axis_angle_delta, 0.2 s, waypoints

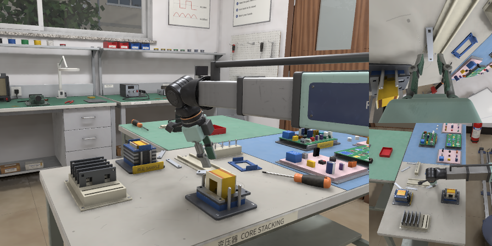R 727 -20 66, -1 -43 -90, 47 -80 37, 32. Base. Camera 25 510 343, 83 -52 -19, -53 -85 2

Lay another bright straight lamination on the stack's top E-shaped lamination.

position: -0.1 -1.1 -2.0; rotation: 0.98 -0.05 -0.18 0.5
base: 0.0 0.1 0.0
